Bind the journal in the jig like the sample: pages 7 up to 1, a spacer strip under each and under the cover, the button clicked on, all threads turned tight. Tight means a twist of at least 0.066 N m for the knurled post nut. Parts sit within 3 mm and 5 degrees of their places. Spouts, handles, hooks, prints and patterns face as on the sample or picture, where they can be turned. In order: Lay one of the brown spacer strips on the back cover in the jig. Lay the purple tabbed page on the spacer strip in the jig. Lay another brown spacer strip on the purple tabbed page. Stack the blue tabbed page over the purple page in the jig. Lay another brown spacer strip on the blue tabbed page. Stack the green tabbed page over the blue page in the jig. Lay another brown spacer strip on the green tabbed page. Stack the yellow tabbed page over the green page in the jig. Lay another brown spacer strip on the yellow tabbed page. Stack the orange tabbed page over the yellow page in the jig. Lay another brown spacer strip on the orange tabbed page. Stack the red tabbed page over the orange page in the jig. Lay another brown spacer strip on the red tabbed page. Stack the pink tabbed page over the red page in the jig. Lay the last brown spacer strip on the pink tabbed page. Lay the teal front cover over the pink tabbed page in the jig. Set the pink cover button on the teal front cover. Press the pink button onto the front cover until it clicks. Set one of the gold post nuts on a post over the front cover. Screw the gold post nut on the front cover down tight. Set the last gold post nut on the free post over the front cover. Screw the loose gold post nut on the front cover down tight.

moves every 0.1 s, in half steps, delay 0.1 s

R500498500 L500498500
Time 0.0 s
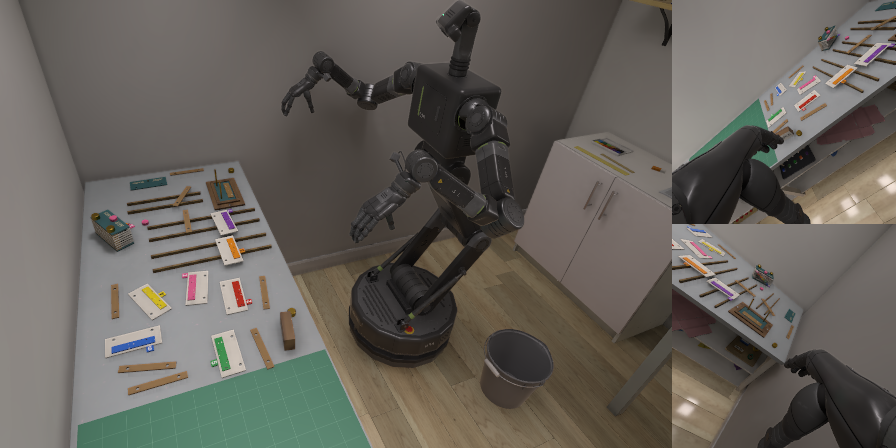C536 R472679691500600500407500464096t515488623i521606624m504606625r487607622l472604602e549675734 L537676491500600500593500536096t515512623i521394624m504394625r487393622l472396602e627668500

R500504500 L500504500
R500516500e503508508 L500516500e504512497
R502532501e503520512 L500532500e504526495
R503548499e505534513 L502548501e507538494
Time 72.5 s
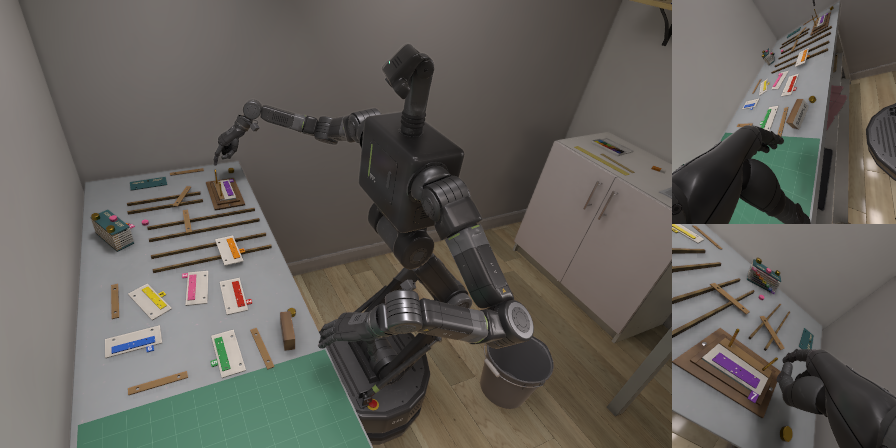C536 R407712641500600500408500461000t533578594i529610621m506540564r490538558l478538554e504679650 L522704414500600500590500456096t515512623i521394624m504394625r487393622l472396602e610686419

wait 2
Lm500501500
Li498500500m500515500r500508501l500501501
Li496500500m500547485r500538496l502520507
Li495500500m501555465r502563471l505552498
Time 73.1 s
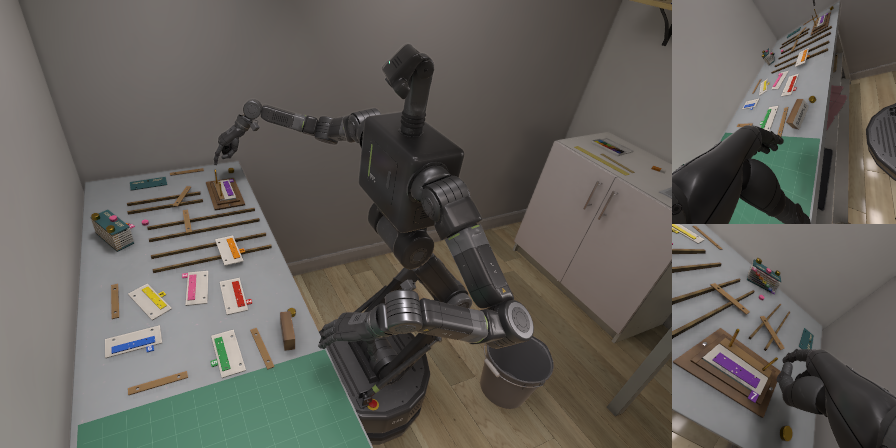C536 R407713641500600500408500461000t533578594i529610621m506540564r490538558l478538554e504679650 L522704414500600500590500456092t515512623i519394624m504415623r487407623l472401605e610686419

Lm502541453r502553450l507562471
Li498500500m502517465r502526452l505540452
Ll502513464
Lm501501495l500500483
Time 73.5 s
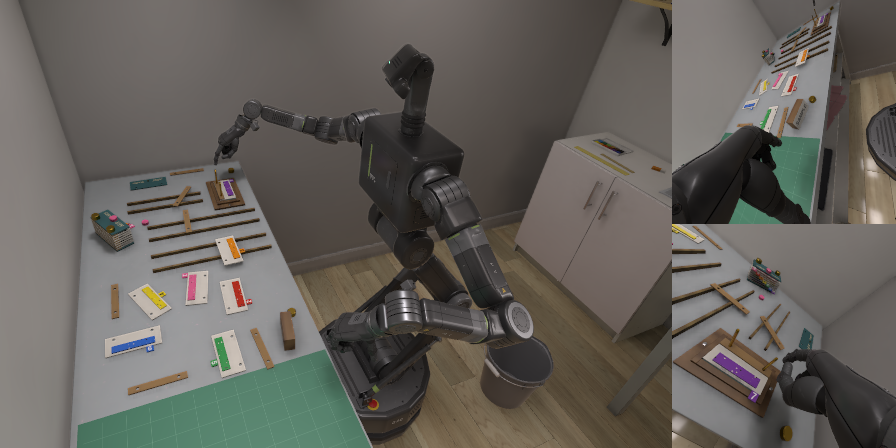C536 R407713641500600500408500461000t533578594i529610621m506540564r490538558l478538554e504679650 L522704414500600500590500456072t515512623i516395624m506456576r489460569l478462565e610686419

Lr501499497
R502492492500498500500 L501498494t500495501i500505501m500500499l501499497
R510480485500492500500 L503496484500498500500t500489501i500511501
R523466466500484500500 L507496466500494500500t500488501i500512501
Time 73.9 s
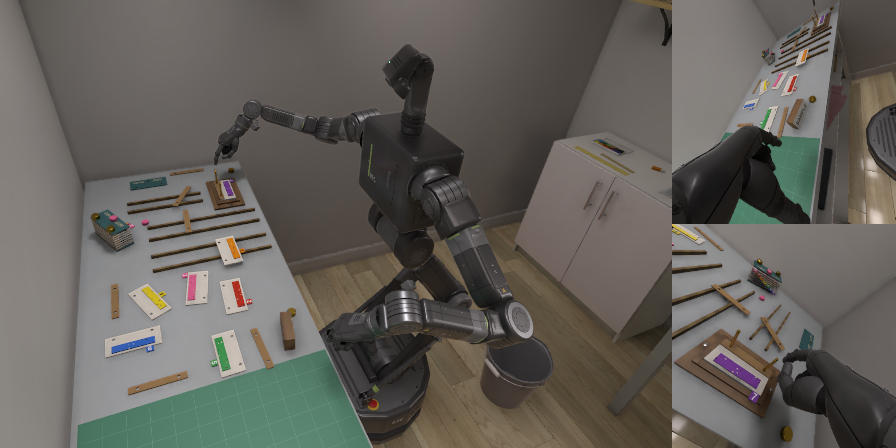C536 R408711640500600500409500459000t533578594i529610621m506540564r490538558l478538554e504679650 L522704413500600500590500456063t515507624i515401625m506456574r490459566l479461560e610685419

R537456445500476500500 L513498444502490501500t500489499i500513495
R555458422500464500500 L521500419502486501500t500490494i500513488
R568474404500456500500 L526500399501484503500t500490489i500506492
R576490392500450500500 L530500386499480502500t500496493i500503493
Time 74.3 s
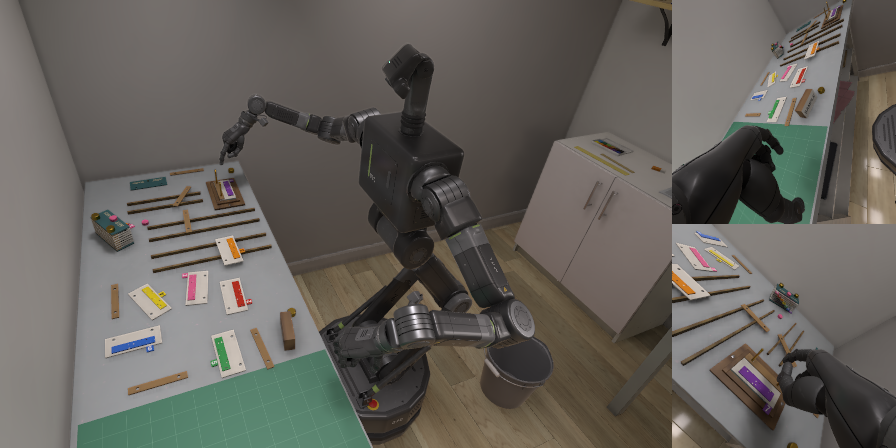C536 R418704626499600500420500440000t533578594i529610621m506540564r490538558l478538554e508681651 L526704398499600501593501464040t516492619i516418616m506456574r491459566l479461560e610684419

R580498388499448497500 L531500380499478502500t499497493
R579500389499448497500 L531500380499480502500t500496499i500504498r500500499l500500499
R577500388499448497500 L529498383499480502500t498498498i499500500r499500500
R572500395498450499500 L527498391499482502500t500500499
